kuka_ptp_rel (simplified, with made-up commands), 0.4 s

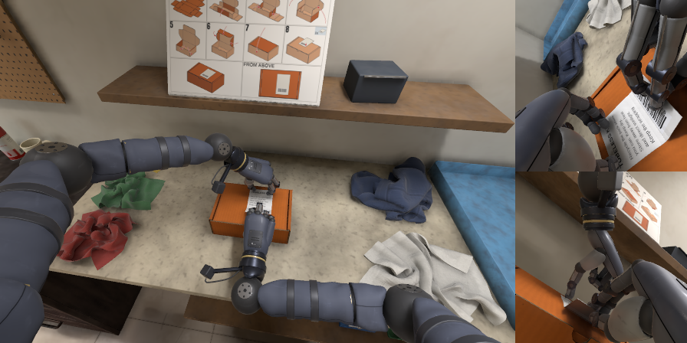R joints 39 8 -96 93 -57 -93 98, 500 66 921, 85 -1 -53, 53 -1 85, 0, tips 15 42 124, 24 52 126, 6 53 125, -10 43 55, -22 42 51. L joints 80 33 -100 81 -72 37 119, 594 65 916, 26 -3 -96, 1 100 -3, 35, tips 15 -22 124, 23 -71 125, 6 -72 125, -10 -40 66, -21 -39 60. Torso joints 750. Base. Head 8 45. Camera 129 11 1464, 70 10 -71, 14 -99 0

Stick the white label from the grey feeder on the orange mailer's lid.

R: PTP_REL {A1 0.26, A2 1.10, A3 5.74, A4 7.20, A5 12.67, A6 1.16, A7 -7.69}
R: GRIP(0.6)
R: SET_thumb({thumb_x -1.0, thumb_y -15.0, thumb_z 4.9})
R: SET_index({index_x 2.5, index_y 8.4, index_z 3.2})
R: SET_middle({middle_x 0.6, middle_y 7.1, middle_z 3.0})
L: PTP_REL {A1 -0.53, A2 -2.37, A3 1.95, A4 -5.62, A5 5.43, A6 6.78, A7 -2.16}
L: GRIP(36.7)
L: SET_thumb({thumb_x 1.1, thumb_y 0.5, thumb_z -0.2})
L: SET_index({index_x 1.0, index_y -1.4, index_z 0.2})
SET_torso({t1 -0.9})
